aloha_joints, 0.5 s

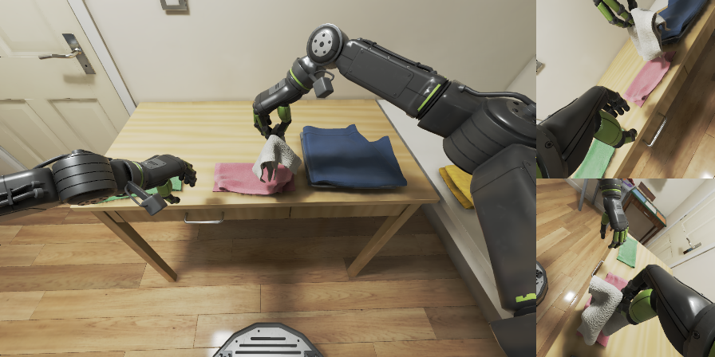R joints 92 21 -81 70 113 -71 -42, 538 -3 1003, 0 1 -100, 2 100 1, 4, tips 15 28 124, 21 48 125, 3 48 125, -13 47 122, -28 49 109. L joints 87 72 -96 133 48 -51 47, 434 210 920, 17 0 -99, -88 45 -15, 37, tips 15 -21 124, 21 -73 125, 4 -73 125, -13 -74 122, -27 -77 109. Torso joints 380. Base. Head 0 49. Camera 101 1 1346, 66 0 -75, 0 -100 0
[1.524, 1.262, -1.679, 2.320, 0.843, -0.887, 0.818, 0.39, 0.015, -0.021, 0.124, 0.021, -0.073, 0.125, 0.004, -0.073, 0.125, -0.013, -0.074, 0.122, -0.027, -0.077, 0.109, 1.603, 0.368, -1.416, 1.219, 1.969, -1.234, -0.740, 0.04, 0.015, 0.028, 0.124, 0.021, 0.048, 0.125, 0.003, 0.048, 0.125, -0.013, 0.047, 0.122, -0.028, 0.049, 0.109, 0.380, 0.000, 0.000, 0.000, 0.001, 0.852]

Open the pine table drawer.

[1.088, 1.224, -1.703, 2.374, -0.134, -0.961, 1.410, 0.31, 0.015, -0.022, 0.124, 0.021, -0.071, 0.125, 0.004, -0.071, 0.126, -0.013, -0.072, 0.122, -0.027, -0.074, 0.109, 1.603, 0.367, -1.416, 1.218, 1.969, -1.235, -0.740, 0.00, 0.019, 0.063, 0.109, 0.018, 0.028, 0.114, 0.005, 0.037, 0.119, -0.013, 0.048, 0.122, -0.028, 0.049, 0.109, 0.380, 0.000, 0.000, 0.000, 0.000, 0.852]
